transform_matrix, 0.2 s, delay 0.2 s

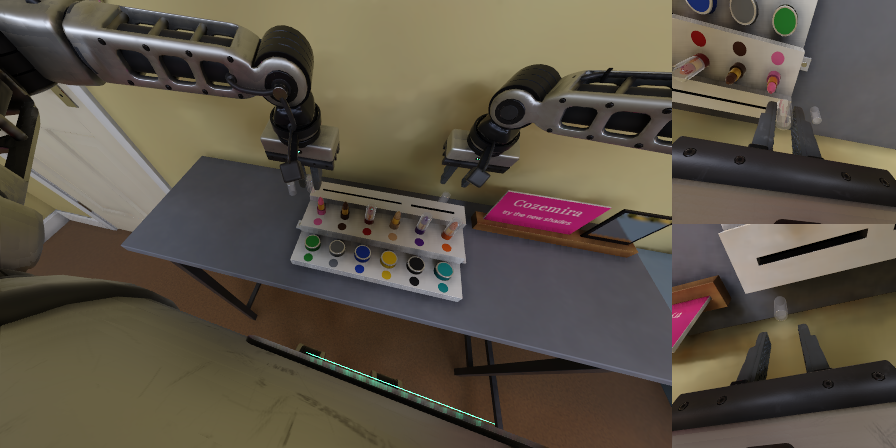R 540 -118 91, 26 2 -96, -8 100 0, 35. L 398 169 130, 16 2 -99, -7 100 1, 18. Base. Head 18 55. Camera 109 22 443, 54 18 -82, 31 -95 0
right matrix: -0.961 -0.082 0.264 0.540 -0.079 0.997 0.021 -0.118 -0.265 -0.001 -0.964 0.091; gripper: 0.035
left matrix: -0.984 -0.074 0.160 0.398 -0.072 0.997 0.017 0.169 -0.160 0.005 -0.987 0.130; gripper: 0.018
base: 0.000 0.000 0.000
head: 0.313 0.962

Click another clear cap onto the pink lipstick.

right matrix: -0.958 -0.079 0.275 0.542 -0.075 0.997 0.026 -0.118 -0.276 0.005 -0.961 0.087
left matrix: -0.981 -0.074 0.177 0.388 -0.073 0.997 0.012 0.148 -0.178 -0.001 -0.984 0.128; gripper: 0.009
head: 0.310 0.959
